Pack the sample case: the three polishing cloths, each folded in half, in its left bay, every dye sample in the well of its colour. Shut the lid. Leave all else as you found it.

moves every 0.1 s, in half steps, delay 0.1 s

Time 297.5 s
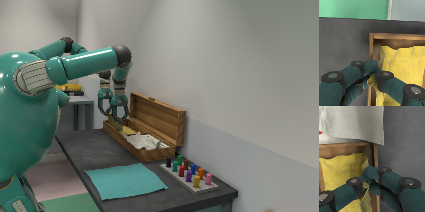C511 R451600623505600503412506452000t500491644i512498645m488500646e457511554 L424599669505600503588494548000t500505646i512500646m488498647e359504689

hold
hold
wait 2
R503504500 L501504501
R504508502 L503508503500500503500
R505512503500500503500 L505514503
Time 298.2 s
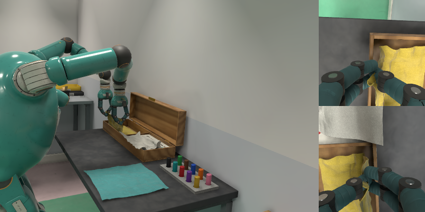C511 R451601623505600503413505452000t500491644i512498645m488500646e457512554 L424600670504600502588495548000t500505646i512500646m488498647e360505689

R510516505498500504500 L508516503498498504500
R511522506497500505500 L511522506497500505500
R512524508497500505500 L514524509497500505500
R515524508497500505500 L515526508497500505500e524514494
R518522508498500504500 L516524510498500504500
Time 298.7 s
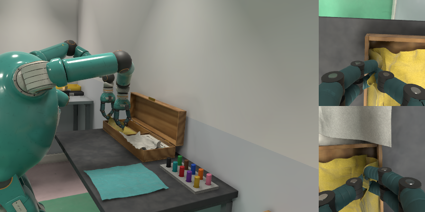C511 R454607625500600500413500452000t500491644i512498645m488500646e457518556 L427606671500600500588500548000t500505646i512500646m488498647e365509688

R518524508498500504500 L518524508498500504500
R518522511498500504500 L519522510498500504500
R519522513498500504500 L521522511497500505500
R521520511498500504500 L521520511
R521520511 L521518511499500501500
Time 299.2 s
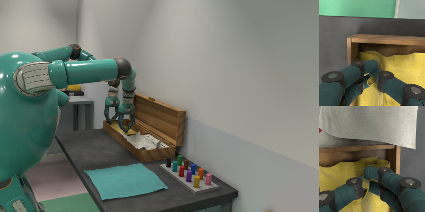C511 R459613627496600498413495451000t500491644i512498645m488500646e456526559 L432612674496600498587505548000t500505646i512500646m488498647e372515687

R521518511 L521518511
R519514510 L521516511
R518510508 L516512510
R512508508 L511508506
R507506505 L507504505
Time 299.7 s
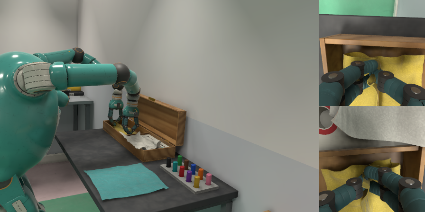C511 R464616630495600498413495451000t500491644i512498645m488500646e455531562 L437615677496600498588505548000t500505646i512500646m488498647e376519685

R504502502 L504502502
hold
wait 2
R501502501 L501502501
R505502503500500497500 L504502504501500499500
R510504505502500496500 L508504506502500496500
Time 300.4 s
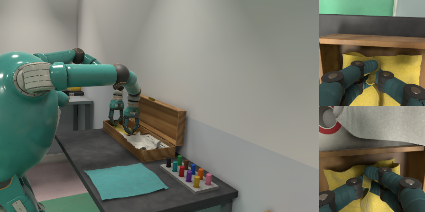C511 R464617630496600498413495452000t500491644i512498645m488500646e454532563 L438616677496600498588505548000t500505646i512500646m488498647e376519685

R512504508503500495500 L512504508503500495500
R515506508503500495500 L515506508505500493500
R516506510503500492500 L516508510503500492500
R519506510505500490500 L518508511503500492500
R518506511505500490500 L518506511505500490500
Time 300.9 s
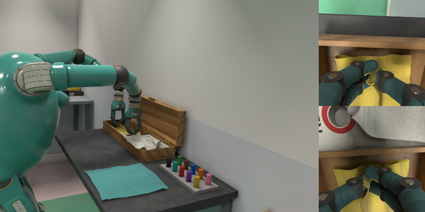C511 R468618632502600501413502451000t500491644i512498645m488500646e454532564 L441618680502600501588498548000t500505646i512500646m488498647e377521685

R516506510506500492500 L516506510505500490500
R516506510505500490500 L514506509505500490500
R515506508505502490500 L512504508505500490500
R511504506505502493500 L511504506505500493500
R507504505503500495500 L508502506503500495500
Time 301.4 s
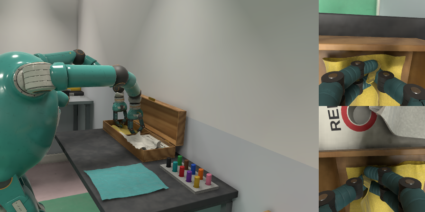C511 R473620635510599506413512452000t500491644i512498645m488500646e453533564 L445619682510599505587488548000t500505646i512500646m488498647e377521685

R505502503502500496500 L505502503
L501502501501500499500
L501502501501500499500
hold
hold
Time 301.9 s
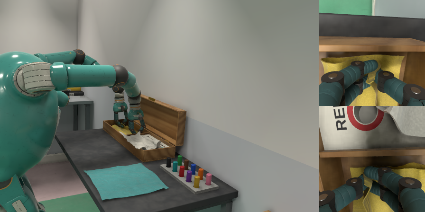C511 R474620636512599507413514452000t500491644i512498645m488500646e453533564 L447619683513599507587486548000t500505646i512500646m488498647e377521685

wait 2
R500500500501500499500i500485491m500483490 Li500517490m500521488
Rt500514492i500493495m500491494 L500500500500500497500t500483490i500509494m500512492
R501500501502500496500t500499498i500509500m500507499 L501500501502500496500t500501497i500493499m500495498
R501500501503500495500t500489501i500519502m500518501 L503500500503500495500t500515500i500482501m500484500
R501500499505500493500t500486502i500522503m500520502 L503500500505500493500t500518500i500480501m500482500
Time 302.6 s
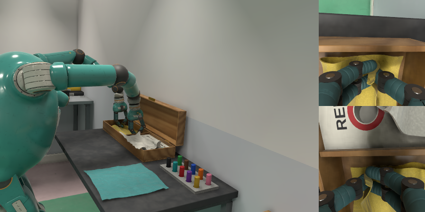C511 R474620636515598509414517452000t500489643i512506645m488506645e454532564 L447619683515599508586483547000t500509645i512493645m488492646e377520685

R501500499505500493500t500488502i500517501m500516501 L503500500503500492500t500515501i500484501m500485500e499488499
R500498500503500495500t500495501i500508501m500507501 L501500502502500493500t500506500i500493500m500493500
R500498503503500495500t500499500i500502500m500502500 L503500500503500495500t500501500i500499500m500498500
R501500501503500495500i500499500 L504498502503500495500
R501502499502500496500m500499500e496490504 Lt500494498i500504499m500504499
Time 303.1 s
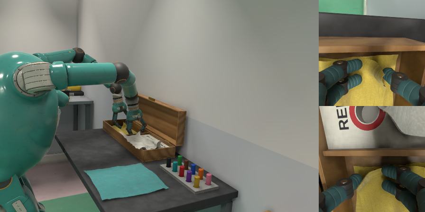C511 R474620636521597512415524453026t500478645i512521647m488521647e454529563 L448619683521597511585476547026t500522645i512480646m488479646e376518685

Re495492504 L500500500502500499500t500489497i500507498m500508498
Lt500488496i500508497m500509497
Lt500504502i500497501m500497501
Li500495502
Lm500494502
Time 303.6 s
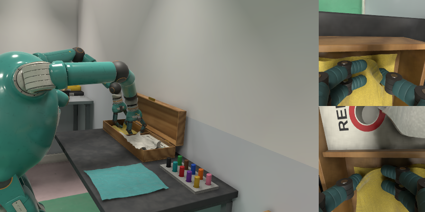C511 R474620636521597512415525453025t500478645i512520647m488520647e454528563 L448619683522597512585475547018t500518645i512482646m488482646e376518685

hold
hold
R501496501500500497500 L501498501
R503490503502500496500 L503492503502500496500
R503484503503500495500 L504486502503500495500
R504480502505500493500 L506482500505500493500
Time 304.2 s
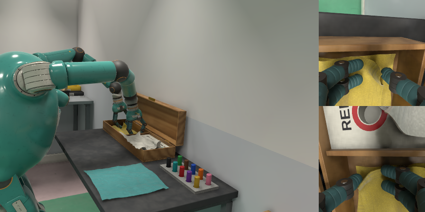C511 R475618636523596513416527453025t500478645i512520647m488520647e454526563 L448618684523596513585473546023t500521646i512481646m488480646e375517685

R503476500503500495500 L506476500505500493500
R503470500502500496500 L503470500503500495500
R500468500 L500468500
R497468500 L500470497
R496468498 L499470496
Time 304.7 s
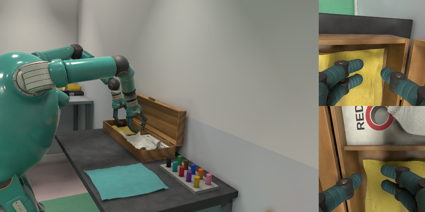C511 R475611637527595515417531454025t500478645i512520647m488520647e454520562 L449610684527595515583469545023t500521646i512481646m488480646e373512685

R496470498 L498470494
R493472498 L496472493
R493476498 L496476493
R496484498 L496482496
R496488498 L497488497
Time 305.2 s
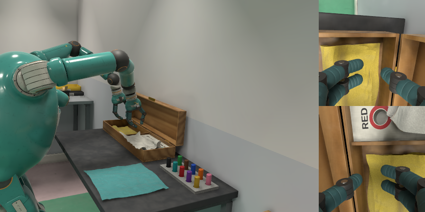C511 R474603636527595515417531454025t500478645i512520647m488520647e454515560 L448603682527595515583469545023t500521646i512481646m488480646e370508685

hold
hold
hold
R500496494t500496500i500504500m500505500 L500496494t500504500i500496500m500496500
R498490489501500499500t500494500i500506500m500506500 L498490486t500506500i500494500m500495500
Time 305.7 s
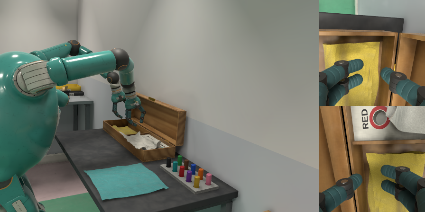C511 R473602636527595515417531454026t500478645i512521647m488521647e454514559 L448602681527595515583469546025t500521646i512480646m488479646e370508685

R496482477t500495500 L497482473500500497500
R495478467500500497500 L496476466502500496500
R496472459502500496500 L496472456502500496500
R495470451502500496500 L496470447503500497500e505466482
R493470447502500496500 L496470445503500497500
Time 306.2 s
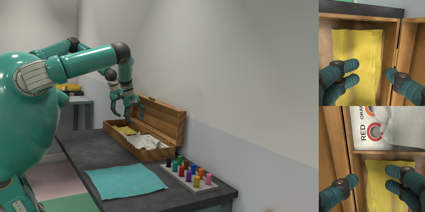C511 R472596626530594517418534454036t500473645i512526647m488526647e456505551 L447596671530594517582466545034t500526646i512475646m488475646e370502683

R495474446502500496500 L495474443502500496500
R495482446502500496500 L495482443502500496500
R495488446502500496500 L497488442502500496500
R496496445502500496500e503474458 L498496440503500495500
R498500443502500496500e501476459 L500500439505500493500
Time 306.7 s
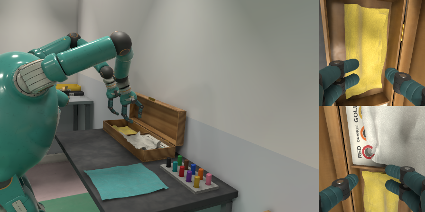C511 R471591612534592519420539455036t500473645i512526647m488526647e458497538 L447591655534592519581461544034t500527646i512475646m488475646e374497678

R498502440502500496500 L498502438503500495500
R500500439502500496500 L498500438502500493500
R500504439502502496500 L498504435503500492500e535490464
R500502439503500495500 L501502435505500493500
R501502438503500495500 L501502435505500493500
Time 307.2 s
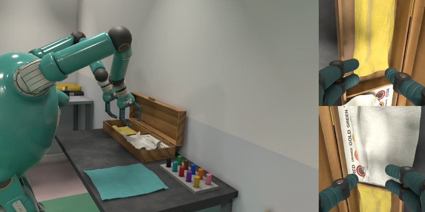C511 R471592595538590521421543456036t500473645i512526647m488526647e459494524 L447591638540589522578454543034t500527646i512475646m488475646e383495669

R501504438502500496500 L498504435503500495500
R501506438502500496500e499496448 L500506436503500495500
R501504441502500496500e498498446 L501506438503500492500
R499504442502500496500e499506445 L501506438503500492500
R499508442500500494500 L501506441505500493500
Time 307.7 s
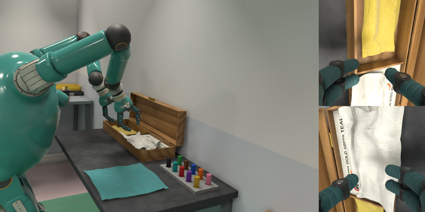C511 R471592579541588524423548457036t500473645i512526647m488526647e459494509 L447592621546585525574447541034t500527646i512475646m488475646e393496657

R498510446502500493500e504524441 L501508443505500493500e534508448
R499510450505502493500e504532438 L501508446505500488500e532508445
R499522453505500493500e506540447 L500522449507500486500e536520441
R497534457505500490500e510550451 L499536453508500485500
R497538463505500490500e509556462 L500540460508500485500
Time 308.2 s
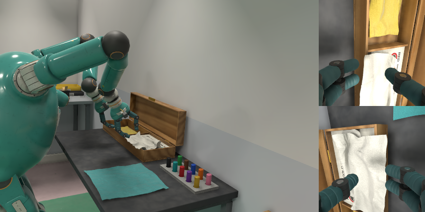C511 R470598566547584527427554459036t500473645i512526647m488526647e461503494 L447597606555578530568437538034t500527646i512475646m488475646e403501642

R498534470505500490500 L501534467507500486500
R498526480 L501526477505500490500
R497520487500500497500e504510502 L498520486503502495500
R498508494501500499500e500498506 L500508494502502496500
R499502499e498500504
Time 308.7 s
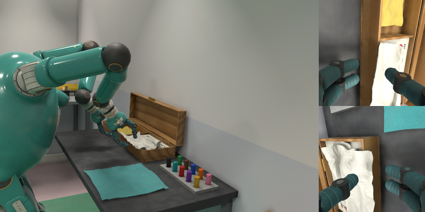C511 R469604561551581529430559461036t500473645i512526647m488526647e462510490 L448604601561572533563430535034t500527646i512475646m488475646e408508633

L500500500
hold
hold
R501502501 L501500501
R501506501500500497500e504516499 L503504503501500499500
R504510502e506522498 L505506503503498497500
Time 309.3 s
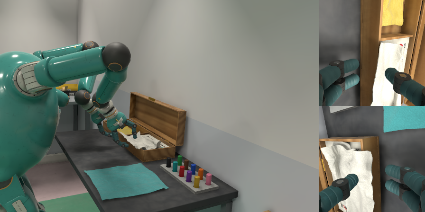C511 R469604561551581529430559461036t500473645i512526647m488526647e462511490 L448604601561572533563430534034t500527646i512475646m488475646e408509633

R507512502501500499500e504520496 L507508505502500496500
R510514505503500497500e506518500 L508510506503500495500
R509514508502500496500e507518508 L509510508503500495500
R509516508502500496500e508518512 L512514508503500495500
R514516507502500496500 L514512509503500495500
